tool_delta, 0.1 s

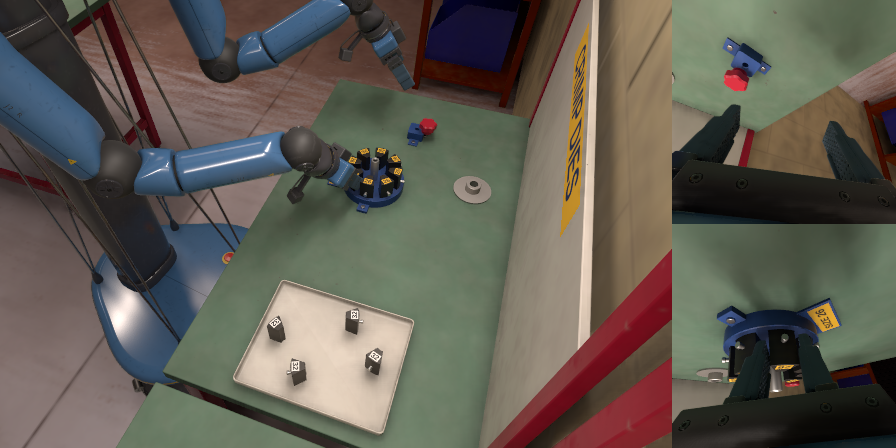R 29 748 736, 41 79 45, -74 0 67, 34. L 157 655 1005, 52 85 9, -16 0 99, 94. Camera 800, 0 78 63, 100 0 0

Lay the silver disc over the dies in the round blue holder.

R497500490500500500510 L499492503501501503460
